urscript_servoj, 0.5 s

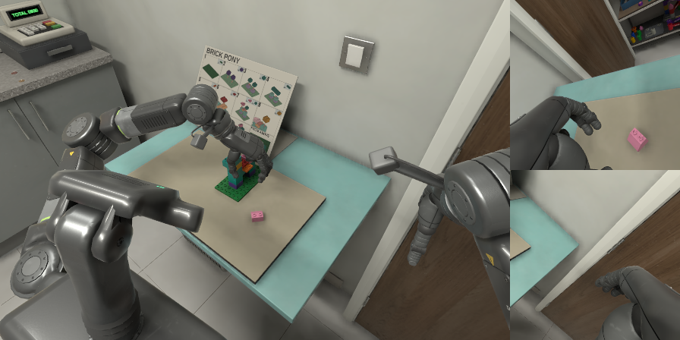R joints 147 65 -79 105 -82 106 -138, 421 -318 295, 0 0 -100, 100 0 0, 96, tips 15 -12 123, 21 106 124, 4 106 125, -13 107 122, -28 104 102. L joints 118 39 -79 100 107 -71 -1, 502 64 148, -1 0 -100, -42 91 0, 50, tips 15 -14 124, 23 -79 125, 7 -79 125, -10 -41 65, -21 -39 59. Torso joints 146. Base. Camera 58 -241 681, 61 39 -69, 53 -85 -1
servoj([2.5662, 1.1269, -1.3773, 1.8321, -1.4334, 1.8538, -2.4113]) # right
rq_move(0) # right
set_thumb([0.015, -0.012, 0.123]) # right
set_index([0.021, 0.106, 0.124]) # right
set_middle([0.004, 0.106, 0.125]) # right
set_ring([-0.013, 0.107, 0.122]) # right
set_little([-0.028, 0.104, 0.102]) # right
servoj([2.0664, 0.6854, -1.3856, 1.7384, 1.8678, -1.2376, -0.0189]) # left
rq_move(122) # left
set_thumb([0.015, -0.014, 0.124]) # left
set_index([0.023, -0.079, 0.125]) # left
set_middle([0.007, -0.079, 0.125]) # left
set_ring([-0.010, -0.041, 0.065]) # left
set_little([-0.021, -0.039, 0.059]) # left
set_torso([0.146])
set_base([0.000, 0.000, 0.0000])

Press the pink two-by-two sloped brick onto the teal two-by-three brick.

servoj([2.5634, 1.1283, -1.3788, 1.8343, -1.4346, 1.8511, -2.4110]) # right
servoj([2.0230, 0.6555, -1.5391, 1.9888, 1.5068, -1.0794, 0.5152]) # left
rq_move(124) # left
set_middle([0.006, -0.079, 0.126]) # left
set_ring([-0.010, -0.041, 0.066]) # left
set_little([-0.021, -0.039, 0.060]) # left
set_base([0.000, 0.000, -0.0002])
